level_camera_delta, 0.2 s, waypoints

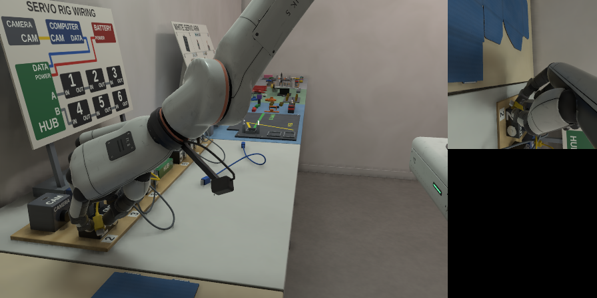R -195 286 594, -28 78 56, -89 0 -45, 0, tips 29 63 174, 31 94 180, 8 53 98, -14 52 85, -30 52 79. Base. Camera 344, 0 28 96, 100 -1 0

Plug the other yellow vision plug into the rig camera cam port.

R500506504492500496500t503513495i499486496m500500500r500499501l501500500 B500500500
